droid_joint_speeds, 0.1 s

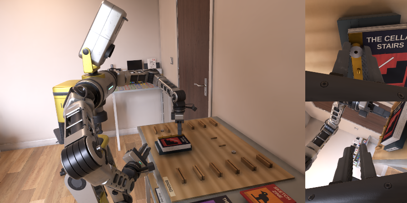R joints 60 68 -127 118 -137 -56 -129, 270 -113 148, 32 93 19, 57 -3 -82, 13. L joints 84 44 -102 103 -97 75 -123, 430 182 89, 0 0 -100, -5 -100 0, 20. Torso joints 465. Base. Camera 372 -983 604, -7 96 -27, 100 6 -5

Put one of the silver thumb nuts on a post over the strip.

[0.00, 0.00, 0.00, -0.01, 0.00, -0.01, 0.01, 0.88, 0.01, -0.04, -0.01, -0.09, 0.12, 0.02, -1.70, 0.86, 0.000, 0.000, 0.000, 0.00]
